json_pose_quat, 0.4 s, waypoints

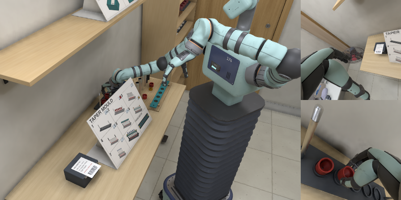R 460 -545 47, 3 2 -100, 44 -90 0, 26, tips 12 18 105, 18 56 105, 3 57 105. L 439 113 552, 0 0 -100, -100 0 0, 81, tips 13 10 103, 18 -89 104, 3 -90 105. Base. Camera 949 743 1067, -43 -67 -61, -86 51 5
{"right": {"position": [0.460, -0.545, 0.047], "rotation": [0.006, -0.974, -0.225, -0.018], "gripper": 0.026, "thumb": [0.012, 0.018, 0.105], "index": [0.018, 0.056, 0.105], "middle": [0.003, 0.057, 0.105]}, "left": {"position": [0.439, 0.113, 0.552], "rotation": [0.000, -0.708, 0.707, 0.002], "gripper": 0.081, "thumb": [0.013, 0.010, 0.103], "index": [0.018, -0.089, 0.104], "middle": [0.003, -0.090, 0.105]}, "base": [0.000, 0.000, 0.000]}

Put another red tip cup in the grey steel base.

{"right": {"position": [0.460, -0.543, 0.047], "rotation": [0.006, -0.974, -0.226, -0.018], "gripper": 0.011, "thumb": [0.014, 0.034, 0.101], "index": [0.017, 0.047, 0.103], "middle": [0.003, 0.052, 0.103]}, "left": {"position": [0.439, 0.113, 0.551]}}
